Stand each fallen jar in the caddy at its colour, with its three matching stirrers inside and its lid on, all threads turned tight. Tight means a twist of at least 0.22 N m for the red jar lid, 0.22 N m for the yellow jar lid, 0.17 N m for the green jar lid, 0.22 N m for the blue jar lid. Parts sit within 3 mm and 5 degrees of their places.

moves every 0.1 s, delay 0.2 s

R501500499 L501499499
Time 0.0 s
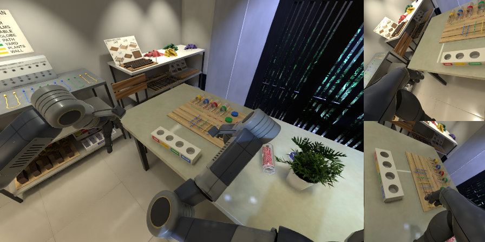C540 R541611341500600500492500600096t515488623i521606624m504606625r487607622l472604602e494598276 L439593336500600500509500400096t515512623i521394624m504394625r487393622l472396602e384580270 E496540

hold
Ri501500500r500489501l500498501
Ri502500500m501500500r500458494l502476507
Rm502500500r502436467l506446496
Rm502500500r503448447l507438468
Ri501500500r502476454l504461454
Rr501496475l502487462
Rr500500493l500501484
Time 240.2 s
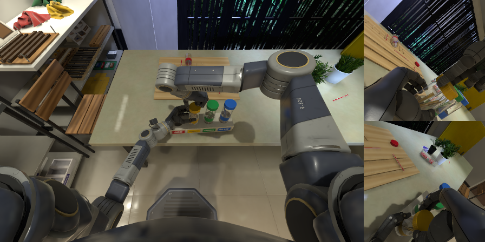C558 R513623347501600501591499542041t515516624i524568625m507575626r490543556l478542551e561557318 L513637345600500505505504400041t515483624i521427625m505427626r488426622l474430609e440632243 E500557

hold
Rt510536490i497484495m498477491 Lt501463489i499518495m500511496l499501500
Rt505518497i499492498m499487496e498495500 Lt500481496i500509498m500505498r500502500
R499499496t500499500i500501500m501500500 L498503502t500501500i500499500m500499500r500499500l500499500
R499498496t500498500i500502500m501501500e497491500 L497502502t500502500i500498500m500498500r500498500l501498500
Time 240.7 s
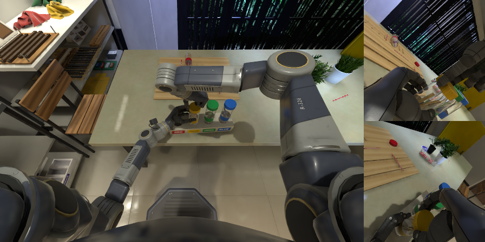C558 R513623347501600501591499542041t515516624i524568625m506575626r490543556l478542551e561556318 L513637345600500505505504400041t515483624i521427625m505426626r488426622l473430609e440632243 E500557

R499497497t501497500i499503500m500502500e497490500 L497501501t499502500i500497500m500497500r500497500l501496500
R499497497t500497500i499503500m500503500e497492500 L497500500t499501500i500495500m500495500r500495500l500495500
R499497498t500494499i500510500m499507499r500498502l500499502e496492500 L497500499t499504500i500492500m500492500r500491500l500491500
R501483498499498500500t500494500i500514500m499508499r500499504l500499503e500475497 L485496498t499511500i500486500m500487500r500486500l500485501
R504462498500495500500t500497500i500513500m499505499r500497504l501497504e504457493 L464491497t499510500r500490500
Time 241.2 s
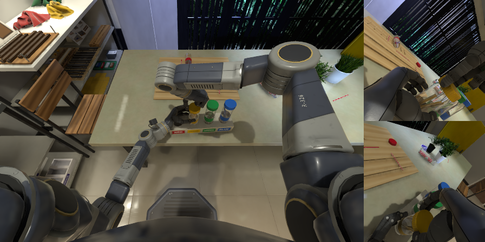C558 R513622346500600500591500541049t515512624i524573625m507579626r490543556l478542551e560552318 L511638346600501507507504400051t515489624i522423626m504422626r487422622l474426609e441632242 E500557

R512461493500482500500i500505500r500499506l501499505e523457488 L459483497505505505500t500505500l500493500
R522479487499466501500t500501500m500499500r500499503 L468473497511512512500t500499500l499496499
R530493484499456501500t500501500i500498500r500500503l500500503 L478468499515516516500i499500500
R531497484500453501500r500500502 L485467501516517517500
R530498483500453500500r500500502l500500502e576515461 L489467501516517518500
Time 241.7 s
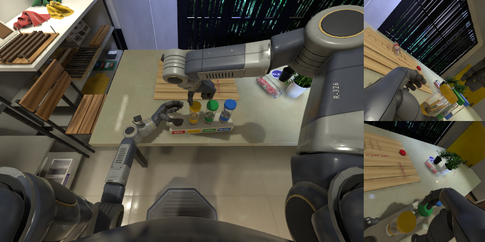C557 R520609343500600500570501572062t515508624i524585625m506585625r490540563l479540557e579534310 L495630345599513497495514401072t515497624i522410626m504411625r487411622l473411609e435631245 E500557

R529498483500455500500r500500502e578535452 L489467499515517517500
R528497485500458501500r500500502e568529442 L490469499514516516500
R526497486501461501500e551516438 L491472499514514514500
R523498486500463500500e539508440 L491476498513513513500
R521498487500466500500e525499447 L491483496511512512500
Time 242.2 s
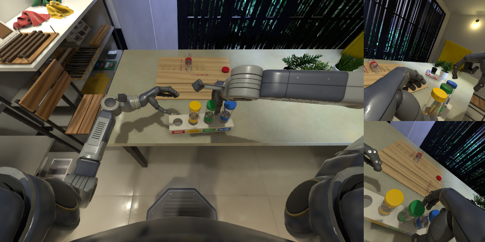C558 R535607335499600499492501600061t515509624i524584625m506584625r490540566l478539559e615544282 L488614344585548476458533416071t515496624i521411626m504411625r487411622l473409609e413620264 E500557

R520498490500469501500e516497456 L492488495510511511500
R520499491499471501500e513510465 L493491494510511511500
R519498491500471500500e512529473 L493493493510511511500
R519498490500469500500e509549482 L493495492510511511500
R520498489500468500500e503559490 L493496491511512511500
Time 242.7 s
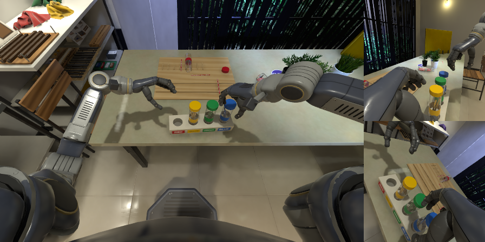C558 R547606329499600499436500577061t515509624i524584625m506584625r490540566l478540559e626549260 L483607342565571472433536435070t515496624i521411626m504411625r487411622l473409609e405610275 E500557

R522498487500465500500e498547497 L491496489513513513500
R524498486499461500500e496526506 L490496487514515516500
R522498487499464500500e497509510 L489496486515517518500
R517499489500471500500 L489496486516517518500
R511499493500481499500 L489496486515516516500
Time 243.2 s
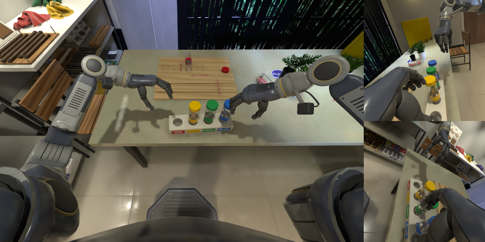C558 R559605323498600499403499522061t515509624i524584625m506584625r490540566l478540559e626569258 L477606337536591478411526463070t515496624i521411626m504411625r487411622l473409609e400599281 E500557

L490496486514515515500e492479508
L492497488512513513500
L493498491509510510500
L496499494505506506500
L498499497502502503500
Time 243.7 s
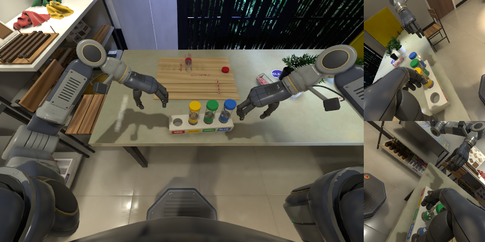C558 R563605321499600499400499500061t515509624i524584625m506584625r490540566l478540559e625570260 L471605331504600497400504494070t515496624i521411626m504411625r487411622l473409609e396590285 E500557

hold
L500500499
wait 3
L500500499
hold
hold
L499500499
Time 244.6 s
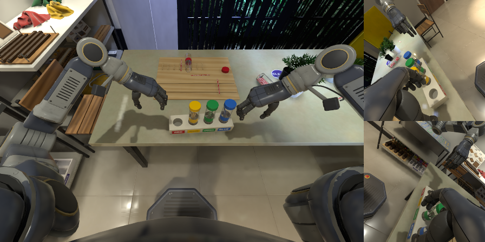C558 R563605321499600499400499500061t515509624i524584625m506584625r490540566l478540559e625570260 L470605330500600500400500498070t515496624i521411626m504411625r487411622l473409609e396589285 E500557

B502499500
B508498500
B515496501
B522493501
B529491501
B536490502
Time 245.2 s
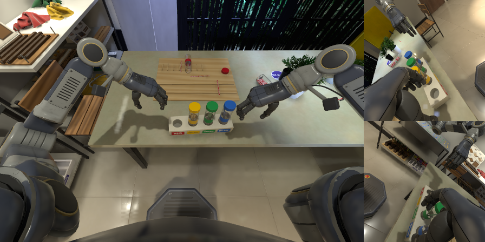C557 R563605322499600499400499500061t515509624i524584625m506584625r490540566l478540559e626570263 L470605331500600500400500498070t515496624i521411626m504411625r487411622l473409609e397589288 E500557

B541488502
B545486502
B549485502
B553485502
R500500499 B556484502
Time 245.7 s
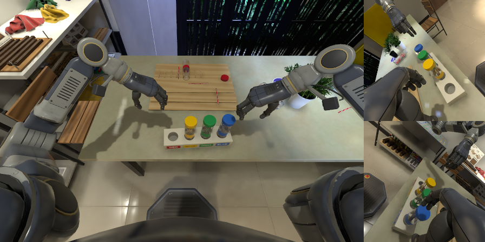C557 R563605321499600499400499500061t515509624i524584625m506584625r490540566l478540559e625570260 L470605331500600500400500498070t515496624i521411626m504411625r487411622l473409609e396589286 E500557

B557483503
B558483503
B558483502
B557483502
B555484503
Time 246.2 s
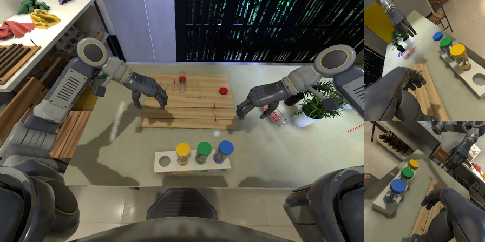C558 R563605321499600499400499500061t515509624i524584625m506584625r490540566l478540559e625570260 L470605330500600500400500498070t515496624i521411626m504411625r487411622l473409609e396589285 E500557

B552485502
B549486502
B544487502
B539488502
B533490501
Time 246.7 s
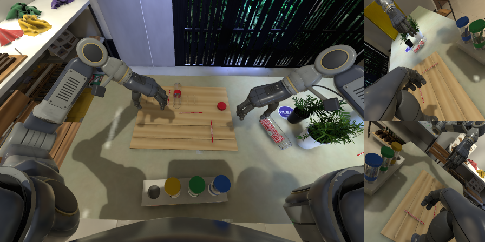C558 R563605321499600499400499500061t515509624i524584625m506584625r490540566l478540559e626570261 L470605330500600500400500498070t515496624i521411626m504411625r487411622l473409609e396589287 E500557

B527492501
B521494501
B514496501
B506498500
hold
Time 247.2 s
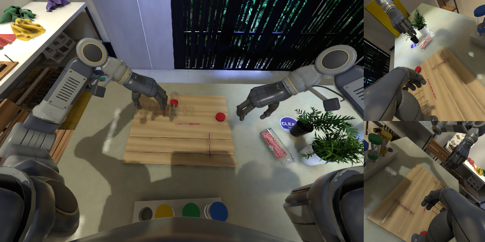C558 R563605320499600499400499500061t515509624i524584625m506584625r490540566l478540559e625570259 L470605330500600500400500498070t515496624i521411626m504411625r487411622l473409609e395589285 E500557

hold
hold
hold
Rt500502500i500498500m500498500 L508513519
Rt500511500i500490500m500490500 L516526537500501500500
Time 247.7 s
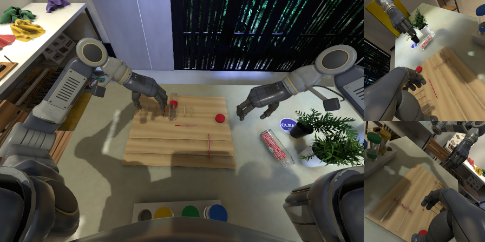C557 R563605321499600499400499500061t515509624i524584625m506584625r490540566l478540559e625570260 L470605330500600500400500498070t515496624i521411626m504411625r487411622l473409609e396589286 E500557

Rt500513500i500488500m500488500 L521533546500502500500
Rt500512500i500488500m500488500 L522535550e531497527
R500499498t500510500i500488500m500489500 L522536551501501500500e535495528
Rt500508500i500495500m500495500 L521537549501501500500e539495527
Rt500502500i500495500m500495500 L517542538501501499500e537501519
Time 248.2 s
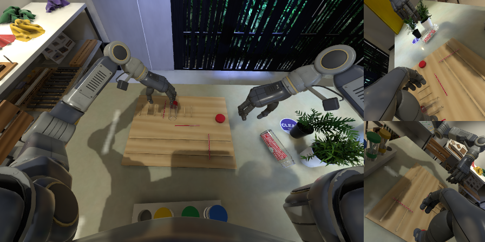C558 R563605321499600499400499500035t515521624i524571625m506571626r490540566l478540559e625570259 L479621352500600499400500500070t515496624i521411626m504411625r487411622l473409609e411589298 E500557

Rt500503500 L512547526e531506511
Rm500497499 L505544513
Rt501513497i499494498m500493497r500500498l501500499 L501536503
Rt500502500i500499500m500499500r499500500l501500500 L499520500
Rt500509498i499495499m500496499r500500498l500500499
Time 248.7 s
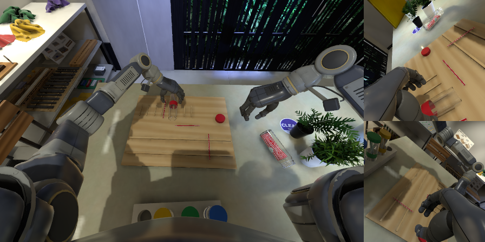C558 R563605321499600499400499500023t515527624i524565625m506565625r490540566l478540559e625570259 L486642368500600499400500501070t515496624i521411626m504411625r487411622l473409609e424591304 E500557

Rt499495501i500503501m500504501r500500501l500499501
Rm500503501
hold
Rt500497501
hold
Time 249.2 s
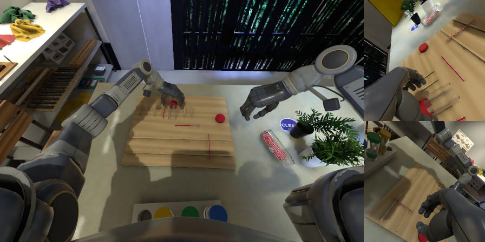C558 R563605321499600499400499500019t515530624i523564625m506564625r490540566l479539559e625570259 L486647368500600500400500501070t515496624i521411626m504411625r487411622l473409609e425593303 E500557

R498499499
L499499499
R499499499
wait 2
L499509498t500495500i500504500m500505500r500505500l500505501
L499519497501500501500
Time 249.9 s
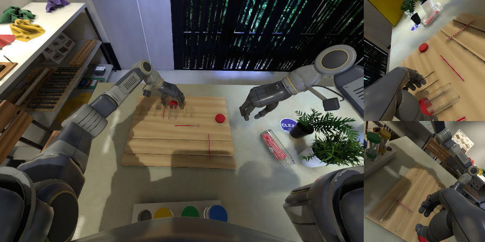C558 R562605321499600499400499500021t515528624i523565625m506565625r490540566l479539560e625570259 L486647368500600500400500501070t515496624i521411626m504411625r487411622l473409609e425593303 E500557

R499499499 L499522497t500495500i500504500r500505500l500505500
L499519498t500495500i500504500m500505500r500505500l500504500
L499514499t500496500i500504500m499505500r500505500l500504500
L499508499t500496500i500504500m499505500r500505500l499504500
L500503499t500496500i500505500m500505500r500505500l499504500
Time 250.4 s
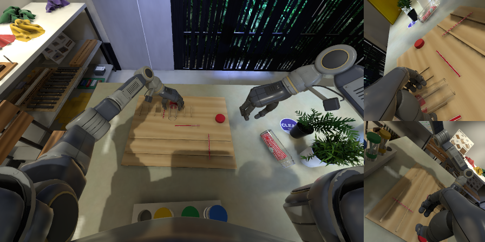C558 R562605321499600499400499500021t515528624i523565625m506565625r490540566l479539560e625570259 L485657368499600500400499501058t515490624i521416626m505417626r487417622l473416609e427597302 E500557

Lt500496500i500505500m500505500r500505500l500504500
Lt500496500i500505500m500505500r500505500l500504500
Lt500496500i500505500m500505500r500505500l500504500
Lt500496500i500505500m500501500r500499500l500504500
Lt500501500i500506500r500499500l500504500
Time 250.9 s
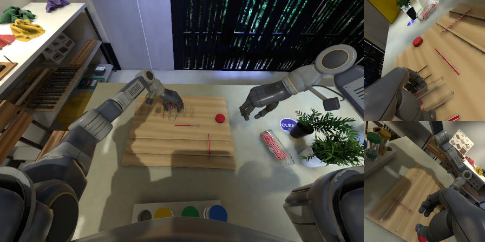C558 R562605321499600499400499500021t515528624i523565625m506565625r490540566l479539560e625570259 L486658368499600500400499501046t515485624i521423626m504424626r487424622l473423609e428597302 E500557

Lt501486498i500507499m500504499r500502499l500504500
Lt502472494i500514497m500509498r500504499
Lt504461487i500520494m500512496r500505499
Rt500496501i500506502m500497497 Lt504463488
Rt500484502i498520503m499485486 Lt503462487i499522494m501514496r500505499l500503500
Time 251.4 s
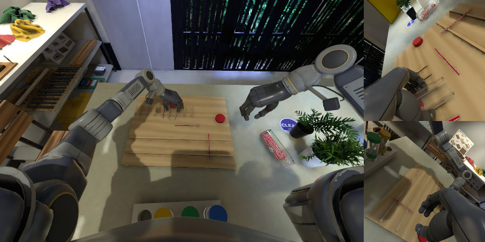C558 R562605321499600499400499500021t515528624i523565625m506565625r490540566l479539560e625570259 L486658368499600500400499501042t515482624i521426626m504425626r487424621l473428609e428597302 E500557

Rt500470501i497532501m499479468
Rt500467498i494532497m500483456
Rt500473496i494522495m501492468
Ri495511497
Rm500500495
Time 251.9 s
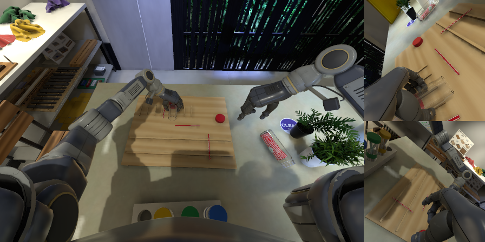C558 R562605321499600499400499500052t515502626i520595627m505544594r490540566l479539560e625570259 L486658368499600501400499501041t516481624i520426625m504425625r487425621l472429609e428597302 E500557

Rm500501496
Rm500501496
hold
hold
hold
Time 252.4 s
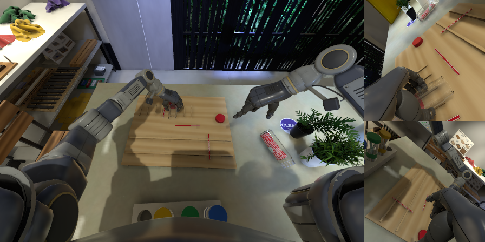C558 R562605321499600499400499500071t515487623i516604624m506543574r490540566l479539560e625570259 L486658368499600501400499502041t516481624i520426625m504425625r487425621l472429609e428597302 E500557

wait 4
Rt500512502i499494501 L498475499e492490504
Rt500517501i499488501 L497451499498498499500t501462487r501505500l501502500e486483505
Rt500517498i499488501 L493446497492492495500e486485504
Rt500512491i500493499 L489455496486486491500e487491500
Rt501513483i500492490 L485468496482482489500
Ri501490486 L483478496480480488500
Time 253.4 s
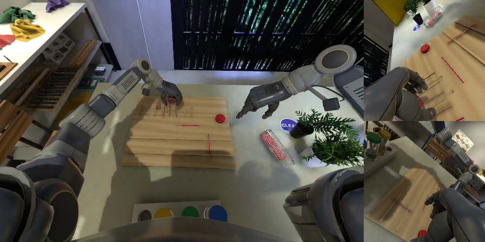C558 R562605321499600499400499500047t515505623i515591626m506543574r490540566l479539560e625570259 L484640367505600493400504493041t516481624i520426625m504426625r487425622l473430609e421591303 E500557

Rt501512490i501489483 L483483495479479488500
Rt501511497i502490490 L483484494480479488500
Rt501511499i501490495 L483484494480479488500
R497501500500502500500t501510500i501490499 L483484494480479488500
R486508505500511500500t501506500i501489500 L483485493480480489500e484510482
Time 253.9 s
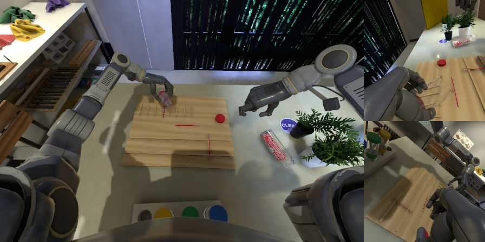C558 R562605321499600499400499500022t517522607i516575608m506543574r490540566l479539560e625570259 L476628363535587465414516451041t516481624i520426625m504426625r488425622l473430609e414596296 E500557

R474516511500520499500i501495500 L482487493480480489500
R466521514500527499500t500499500i500495500 L482494493480479488500
R462523516501530500500i500498500e497501511 L483501493480479488500t499462486r501506499
R462523516501531500500t500500499 L484506492480479488500
R462523516501531499500t500500499i500498499 L484510491480480488500
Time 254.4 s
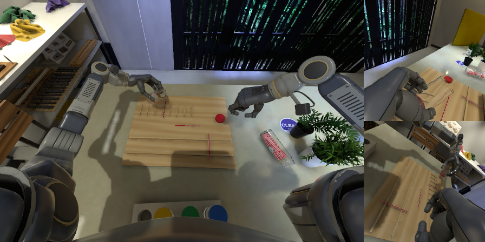C558 R551612326500600498405500533009t517529607i518564608m506543574r490540566l479539560e624571263 L468622360569559458444506418041t516481624i520426625m504426625r488425622l473430609e407605283 E500557

R462523516501530500500t500505498i501494498m500500498r500500498l500501498 L484512491480480488500
R463522516502529500500t500501500i500498499m500501500r500501500l500501500 L485511491481480489500
R462522516502529500500i500501501m500500501r500500501 L485511491481480489500e503518467
R461523517502531500500t500499501r500500501 L485511490481480488500
R462523517501532500500 L486511490481481489500
